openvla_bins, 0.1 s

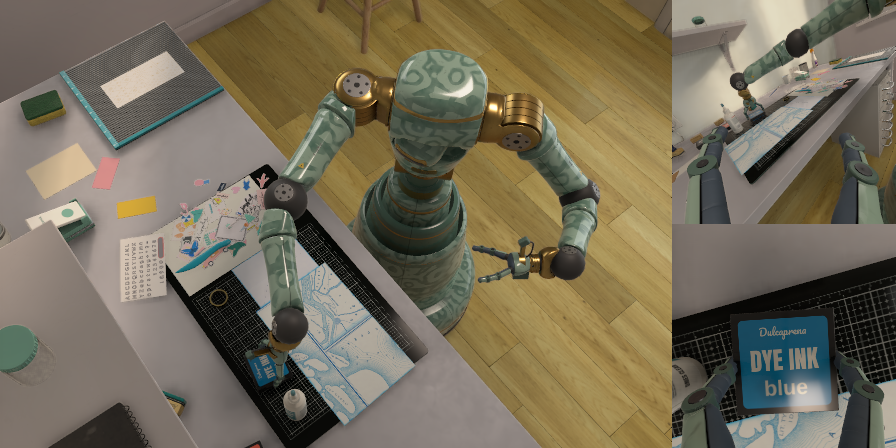R -138 290 1361, -31 59 75, -43 -79 44, 69, tips 0 -40 97, 0 40 97. L 288 80 1336, -100 1 7, 5 -59 80, 83, tips 0 50 96, 0 -49 97. Camera 1364, 0 -49 -87

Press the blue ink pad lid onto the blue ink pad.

128 129 129 128 128 128 168 128 128 128 128 128 128 128 128 128 128 128 128 255 128 128 128 128 128 128
